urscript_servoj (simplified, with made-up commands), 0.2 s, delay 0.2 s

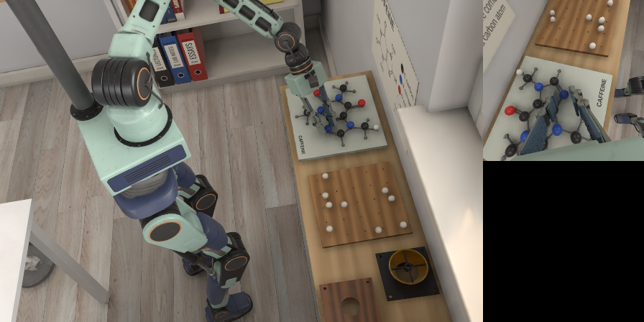R joints -52 80 -57 108 63 31 48, 499 -83 50, 9 -49 -87, -99 -16 -1, 30. Torso joints 420. Base. Camera 30 -906 1260, 13 57 -81, 88 -44 -16
servoj([-0.9083, 1.3944, -0.9944, 1.8812, 1.1029, 0.5441, 0.8429])
rq_move(199)
set_torso([0.420])
set_base([0.000, 0.000, 0.0000])

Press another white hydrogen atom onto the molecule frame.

servoj([-0.8748, 1.3280, -1.0145, 1.9195, 1.0831, 0.5258, 0.7625])
